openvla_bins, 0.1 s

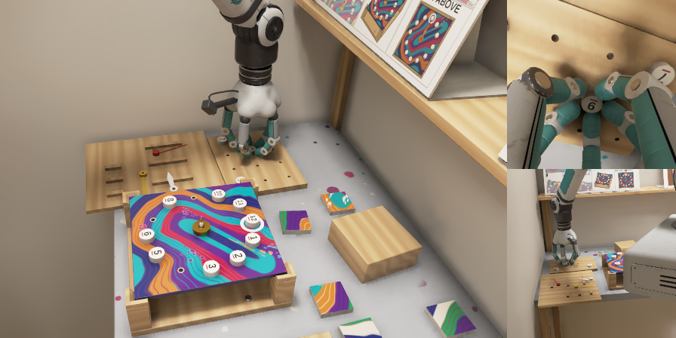R -5 -45 877, -5 80 59, 31 -55 77, 23, tips 0 -21 145, 18 -6 145, 11 15 145, -11 15 145, -19 -6 145. Base. Camera 510, 5 -80 -59

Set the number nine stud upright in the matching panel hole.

128 128 128 128 128 128 0 128 129 127 127 129 127 127 127 127 129 126 127 130 129 127 128 128 128
